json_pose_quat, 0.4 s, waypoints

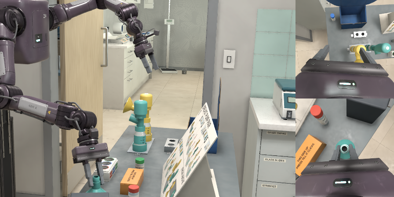R 553 -534 908, 32 -40 -86, -78 -63 0, 26. L 616 150 1183, 45 -6 -89, -14 -99 0, 100. Base. Camera 920 -1736 1471, -16 96 -22, 98 17 3
{"right": {"position": [0.553, -0.534, 0.908], "rotation": [0.117, 0.871, -0.413, 0.240], "gripper": 0.026}, "left": {"position": [0.616, 0.150, 1.183], "rotation": [0.015, 0.970, -0.070, 0.232], "gripper": 0.100}, "base": [0.000, 0.000, 0.000]}

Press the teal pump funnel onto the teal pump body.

{"right": {"position": [0.587, -0.510, 0.975], "rotation": [0.089, 0.871, -0.387, 0.289], "gripper": 0.021}, "left": {"position": [0.588, 0.077, 1.173], "rotation": [0.130, 0.897, -0.171, 0.387]}}
